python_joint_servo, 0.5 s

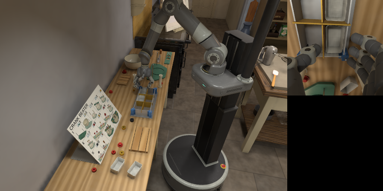R joints 47 45 1 115 -5 20 -22, 396 -354 109, 4 -3 -100, 87 -49 5, 59, tips 0 -42 176, 30 40 178, 0 40 178, -30 40 178. Torso joints 931. Base. Camera 847 910 1036, -27 -75 -61, -94 33 1
arm.servo_j([0.824, 0.789, 0.010, 2.001, -0.090, 0.353, -0.388])
arm.gripper.move(0.059)
arm.move_thumb(0.000, -0.042, 0.176)
arm.move_index(0.030, 0.040, 0.178)
arm.move_middle(0.000, 0.040, 0.178)
arm.move_ring(-0.030, 0.040, 0.178)
torso.move(0.931)
base.move(0.000, 0.000, 0.000)

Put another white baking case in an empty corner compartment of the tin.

arm.servo_j([0.893, 0.738, -0.010, 1.904, -0.101, 0.533, -0.424])
arm.gripper.move(0.060)
arm.move_middle(0.000, 0.041, 0.178)
